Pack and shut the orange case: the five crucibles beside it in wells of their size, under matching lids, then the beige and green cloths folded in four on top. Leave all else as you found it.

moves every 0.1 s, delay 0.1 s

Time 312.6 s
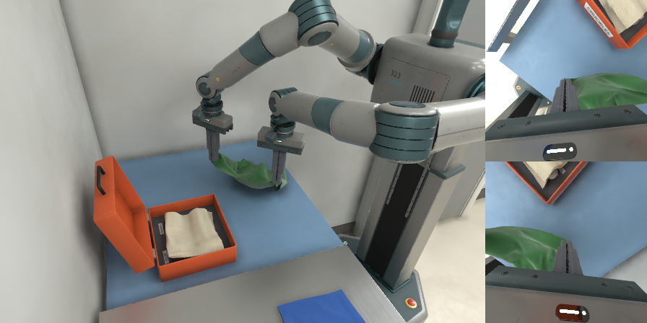C535 R473655473500600500418500557003e540538451 L524654441500600500407500536002e569569371

R495464509500508500500 L483465490500518501500
R496465508500508500500 L483466489500517501500
R496465507500509500500e502486508 L483466490500516501500
R496466506500510500500e502486508 L483467490500515500500
R496467506500510500500e501487509 L482467491500514500500
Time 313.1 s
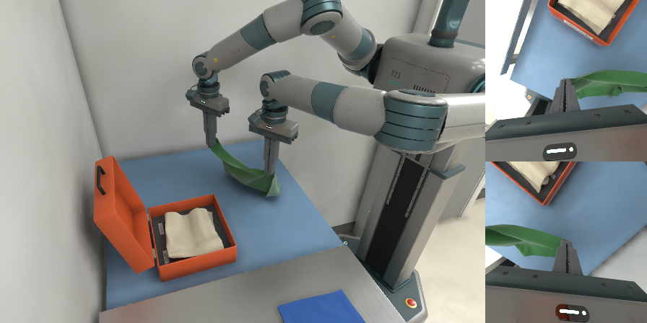C535 R471642477500600500424500565003e542532453 L517642437500600501418500557002e571563371

R497467505500510500500e501486510 L482468491499514500500
R497468505500509499500e501487509 L482468491499514500500
R497468504500509500500e501488508 L483468491499513500500
R497468505500509500500e501487509 L484468491500512500500
R498469504500509500500e502487510 L485469492500511500500
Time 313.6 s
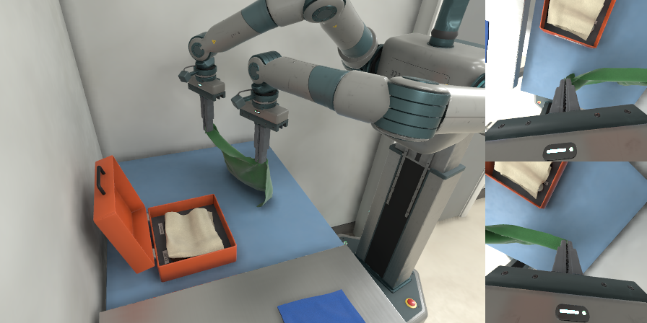C535 R469629479500600500433500574003e544525457 L510629433500600500430500571002e570558374

R499469504500508500500e501486512 L487470493500510501500
R500471503500507500500e502488510 L489471494500509501500
R500472502500506500500e502489508 L491472494500508501500
R500474502500505500500e502489509 L492474494500507500500
R500475501500504500500e501491508 L492476495500506500500
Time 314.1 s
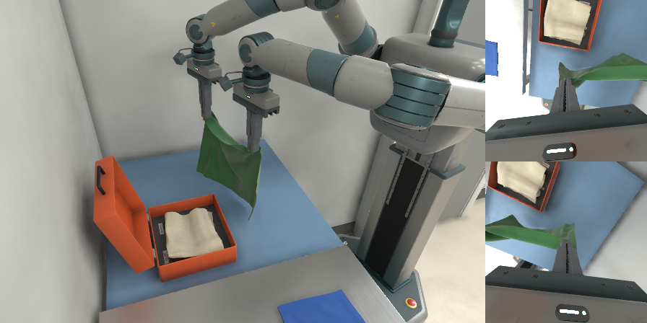C535 R468618480500600500441500581003e546519460 L504618431500600500440500580002e570554376

R501480501500504500500e500494506 L494480496
R501485501e500497503 L496485498500503500500
R501490501e498500502 L498490499
hold
L501497499
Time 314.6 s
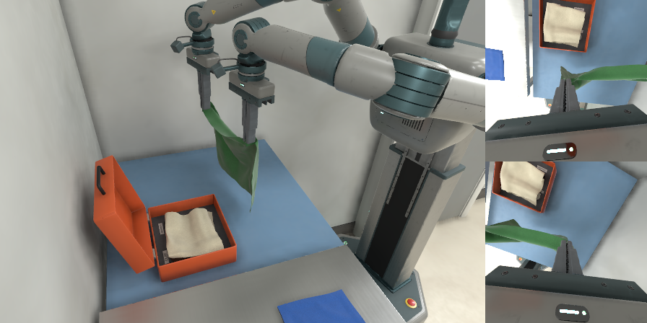C535 R468611480500600500445500583003e547515463 L501611429500600500444500583002e570551379

hold
R502499500
hold
hold
hold
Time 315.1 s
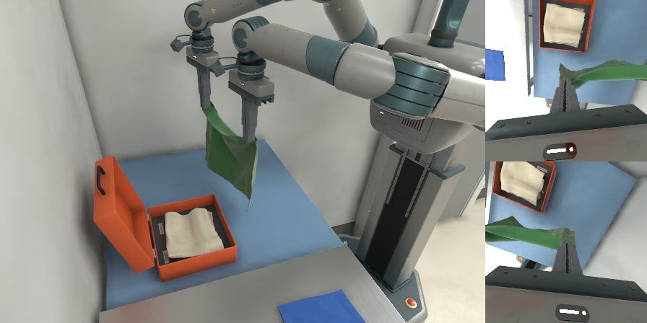C535 R468611480500600500445500584003e547515463 L501611429500600500445500583002e570551379

L502499500
R502499500
hold
hold
hold
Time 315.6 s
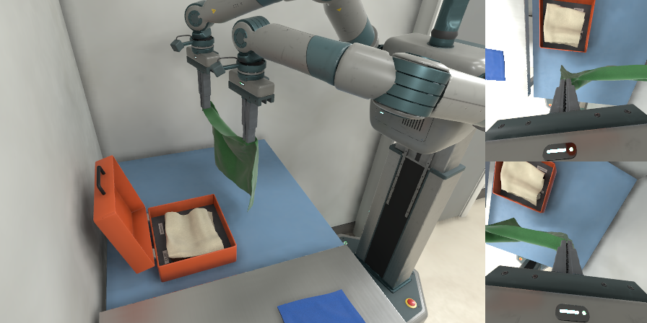C535 R468611480500600500445500584003e547515463 L501611429500600500445500583002e570551379

L502499500
hold
hold
hold
hold
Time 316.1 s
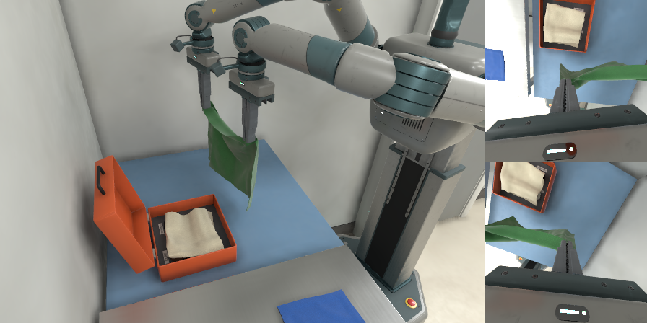C535 R468611480500600500445500584003e547515463 L501611429500600500445500583002e570551379

hold
hold
hold
hold
hold
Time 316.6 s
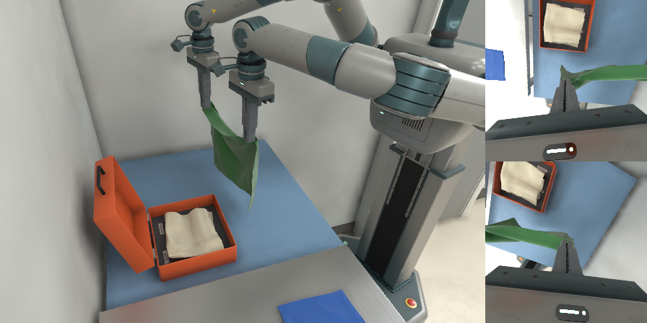C535 R468611480500600500445500584003e547515463 L501611429500600500445500583002e570551379

hold
hold
hold
hold
hold
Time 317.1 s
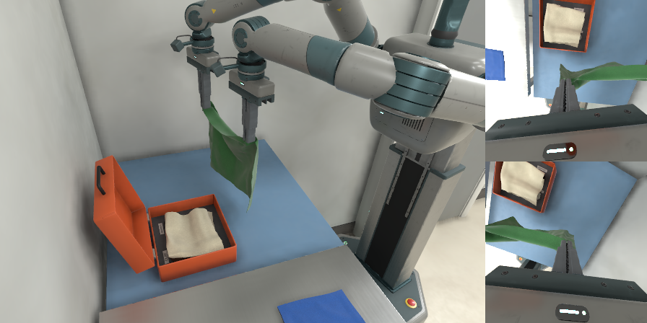C535 R468611480500600500445500584003e547515463 L501611429500600500445500583002e570551379

hold
hold
hold
hold
hold
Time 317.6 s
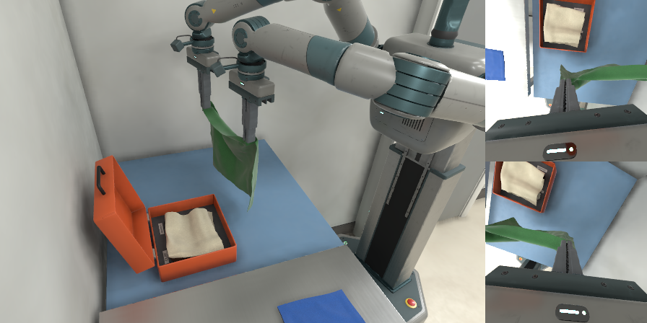C535 R468611480500600500445500584003e547515463 L501611429500600500445500583002e570551379

hold
hold
hold
hold
hold
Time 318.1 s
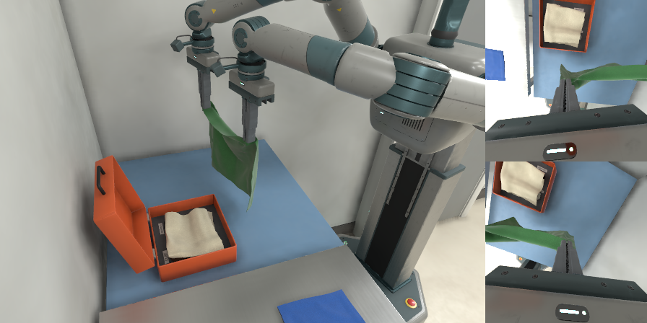C535 R468611480500600500445500584003e547515463 L501611429500600500445500583002e570551379

hold
hold
hold
hold
hold
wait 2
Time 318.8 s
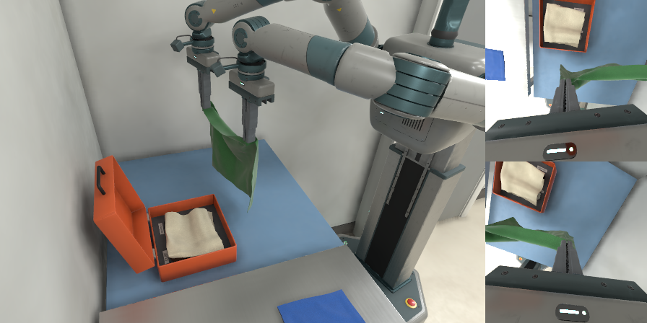C535 R468611480500600500445500584003e547515463 L501611429500600500445500583002e570551379

hold
R502499500
R502500500 L503500500
R503502501 L503502500
R504505502 L505505501
R505508504 L506509502500501500500
R506511505 L508511502
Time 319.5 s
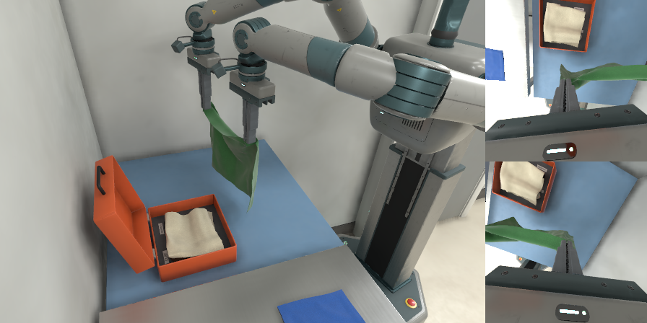C535 R468612481500600500445500584003e547515463 L502612429500600500445500583002e570551378

R507512506 L510513503
R510513508 L512513505
R513513509e499500501 L515513507
R518513512e501494505 L519513510
R521513514e502492506 L522513512
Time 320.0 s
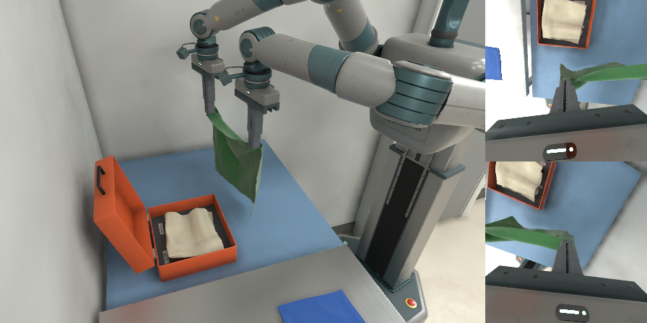C535 R471617483500600500445500584003e547516462 L506617431500600500445500584002e571553376

R524512516e503492506 L525513515
R526512517e504490509 L526512516
R527511517e504490509 L527512517
R528511518e504490508 L528511517
R529510518e505491506 L529510518
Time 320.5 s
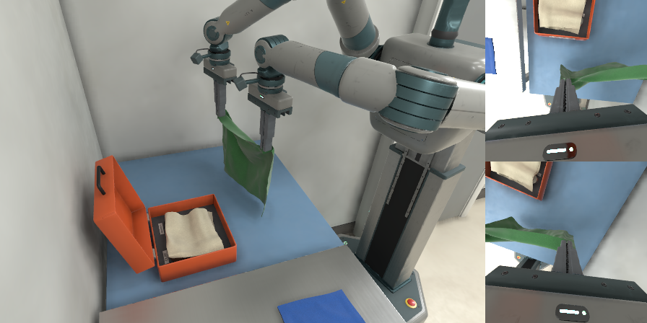C535 R480622489500600500445500584003e550511465 L515622436500600500445500584002e572555373

R529510518e505493505 L529510518
R529509518e504493505 L529510518
R529509518e503494505 L529510518
R528509518 L528510518
R527510518e502498501 L528510518
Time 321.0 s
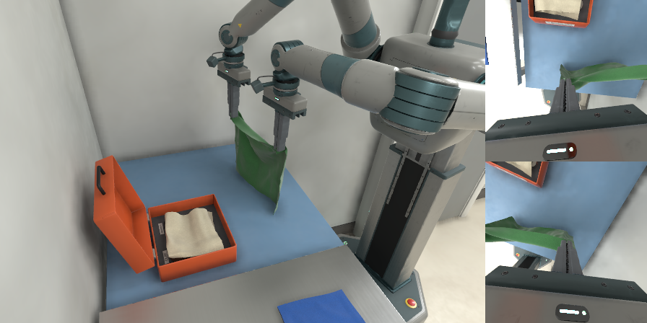C535 R491626496500600500445500584003e552507468 L525626443500600500445500584002e572555372

R527511517 L527511517
R526513516 L525513517
R524515515 L524516515
R523518514 L523518514e496506504
R521520514 L522520514
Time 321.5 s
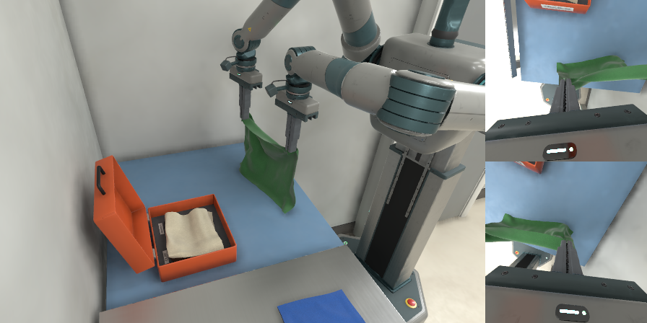C535 R500632503500600500445500584003e553505470 L535632450500600500445500584002e571556373

R520522513 L520521513
R519523512 L518523512
R517523511 L516523510
R514523508 L514524508
R512523507e481513503 L512524506
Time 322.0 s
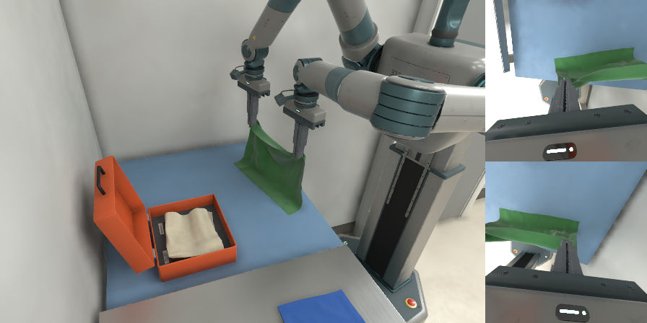C535 R507641507500600500445500584003e548504475 L542640454500600500445500584002e569559375

R510523505e482517496 L510523505
R509522505e483519492 L509522505
R507518503e486517493 L507518503
R505513503e489513494 L505513503
R504507502 L504507502
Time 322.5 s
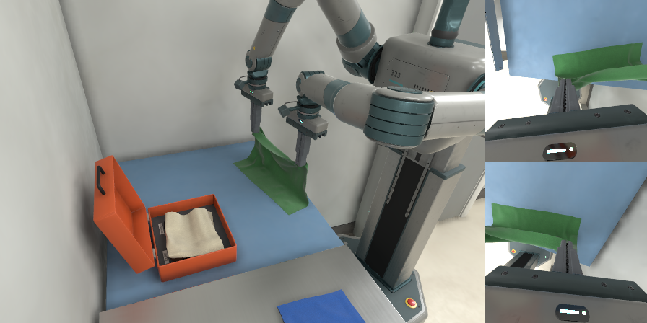C535 R510649509500600500445500584003e542509476 L545649456500600500445500584002e568565376

L503503501
hold
hold
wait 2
R499496498 L499495498
R496491496 L496491497
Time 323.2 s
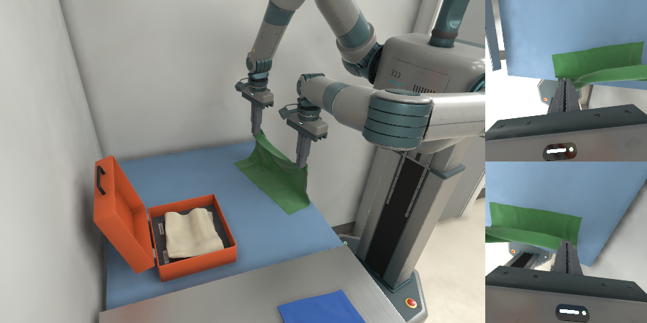C535 R511651509500600500445500584003e540511476 L545651456500600500445500584002e567566376

R491483493 L491483493
R487476490 L487476490
R484469488 L483469487
R481465486 L481465486
R480464485e521496485 L479464484
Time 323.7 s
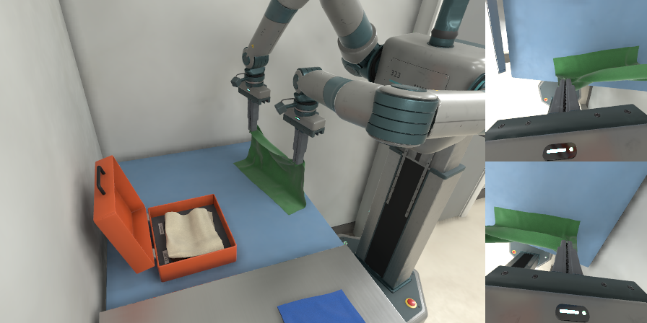C535 R507645507500600500445500584003e545510470 L541644454500600501445500584002e569563375

R478464484e517491497 L478464484
R476464483e513488505 L475464482
R474463482e510488507 L474464482
R473464481e507490507 L473464481
R471465481e504494505 L472465480
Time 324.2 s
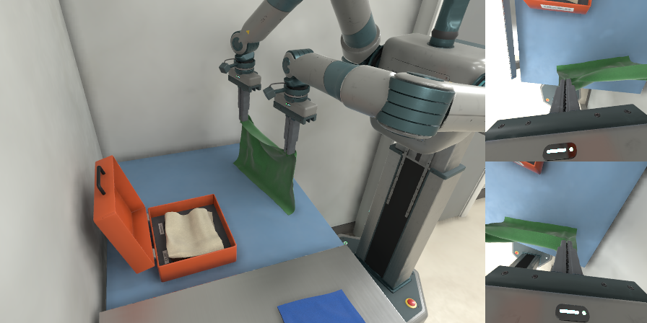C535 R498631501500600500445500584003e553507468 L532631448501600501445500584002e571557373

R471469480e499497504 L471469480
R470472479e495501502 L470473479
R469477479e492508496 L469477478
R468481478 L469481478
R468484478 L469484478
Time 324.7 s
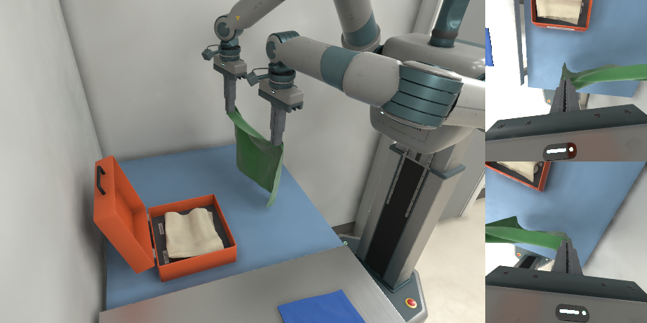C535 R486619493500600500445500584003e553505470 L520619440501600501445500584002e572552373

R468487478 L469487478
R470490479 L470490479
R472493480 L472493480
R473496481 L473496481
R474499482e480517498 L475499482
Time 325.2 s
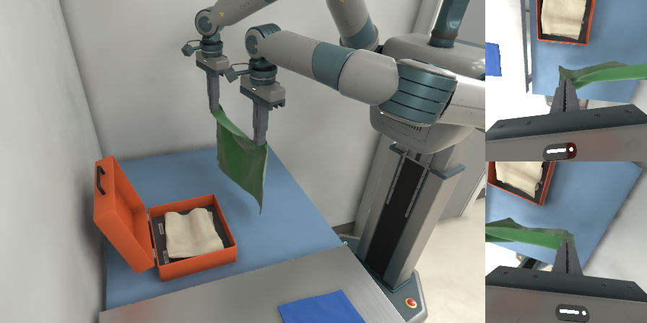C535 R473615485500600500445500584003e549511467 L508615432501600501445500584002e571552375

R475500482e480517500 L475500482
R477501483e480517500 L476501483
R480502485e482516500 L480502485
R484503488 L484503488
R490504492 L490504492
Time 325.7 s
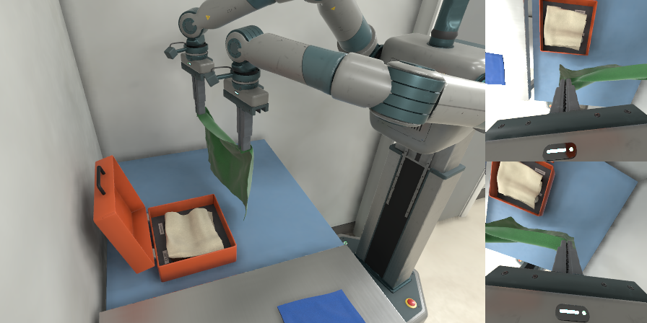C535 R463615478500600500445500584003e542516466 L497615425501600501445500584002e569554379

R496505496e492514494 L496505496
R501507500e496513491 L502507500
R506508503e499512489 L506509503
R511510506 L511511506
R515512509 L515512508
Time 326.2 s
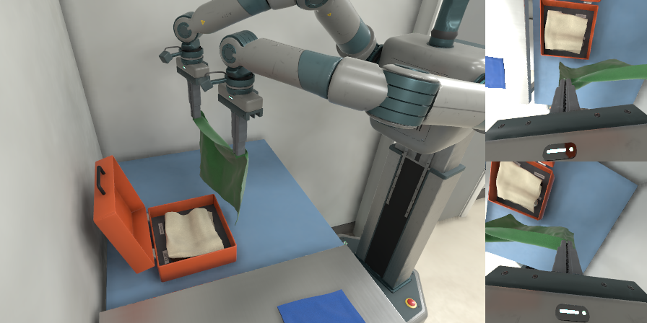C535 R461618477500600500445500584003e540520465 L495618424500600500445500584002e568556379

R519513511 L519513511
R521513513 L521513513e503503492
R523513515 L524513515
R525512516 L525512516
R527512517 L527512517
